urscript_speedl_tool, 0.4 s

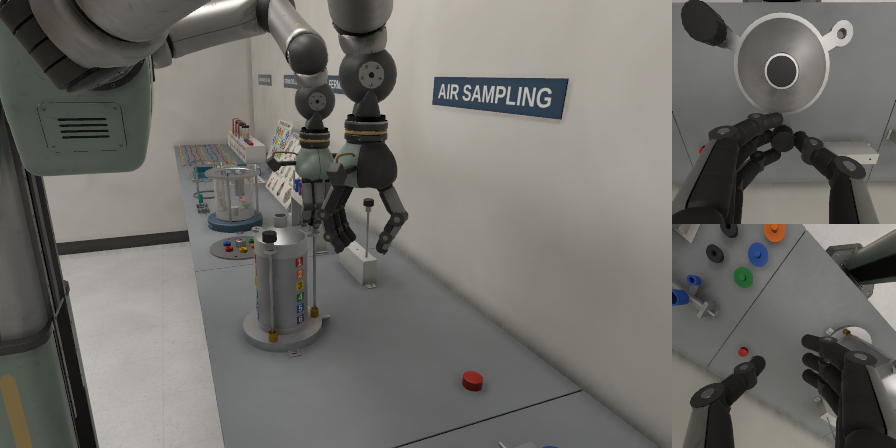R 44 231 611, 1 100 0, -91 1 41, 42, tips 0 -31 145, 23 29 147, 0 29 147, -23 28 146. L -41 277 859, -1 100 1, -27 -1 96, 21, tips 0 19 144, 23 -10 144, 0 -20 147, -23 -9 144. Base. Camera 527, 1 32 95, 100 -2 0

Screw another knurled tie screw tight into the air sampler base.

speedl(in_tool([-0.001, 0.001, 0.000, 0.00, 0.00, 0.00]), a=5) # right
rq_move(170) # right
set_thumb([0.000, 0.000, 0.000]) # right
set_index([0.000, 0.000, 0.000]) # right
set_middle([0.000, 0.000, 0.000]) # right
set_ring([0.000, 0.000, 0.000]) # right
speedl(in_tool([-0.001, 0.003, 0.001, 0.01, 0.00, 2.17]), a=5) # left
rq_move(243) # left
set_thumb([0.000, 0.013, 0.009]) # left
set_index([0.000, -0.004, 0.003]) # left
set_middle([0.000, 0.003, -0.001]) # left
set_ring([0.000, -0.005, 0.001]) # left
set_base([0.000, 0.000, 0.000])
